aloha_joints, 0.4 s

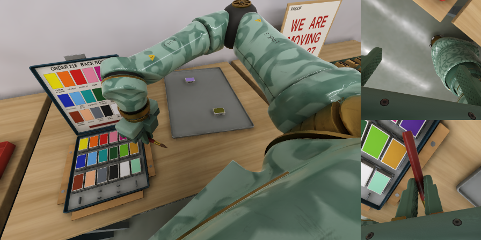R joints 108 33 -99 124 -119 100 36, 393 -101 61, -1 -1 -100, 42 -91 0, 11. L joints 30 133 -17 131 149 -82 44, 324 403 193, 0 0 -100, 0 -100 0, 110. Torso joints 244. Base. Head -39 53. Camera 165 -47 430, 47 -38 -80, -63 -78 0
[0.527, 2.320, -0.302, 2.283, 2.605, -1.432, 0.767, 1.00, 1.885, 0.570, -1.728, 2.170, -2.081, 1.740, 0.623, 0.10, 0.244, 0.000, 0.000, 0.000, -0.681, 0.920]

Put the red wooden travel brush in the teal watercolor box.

[0.528, 2.320, -0.303, 2.283, 2.605, -1.432, 0.767, 1.00, 1.888, 0.379, -1.728, 2.115, -2.060, 1.714, 0.462, 0.07, 0.244, 0.000, 0.000, 0.000, -0.678, 0.920]
